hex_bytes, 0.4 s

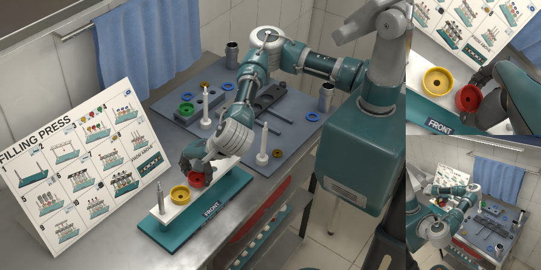R -27 922 829, 0 100 1, -76 0 65, 45, tips 15 15 124, 23 75 125, 6 74 125, -10 43 56, -22 42 51. Base. Camera 1036, -1 68 73, 100 1 0

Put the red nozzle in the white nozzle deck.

80180C884800800800AF6800800800800800800800800800800800800800800800800800800
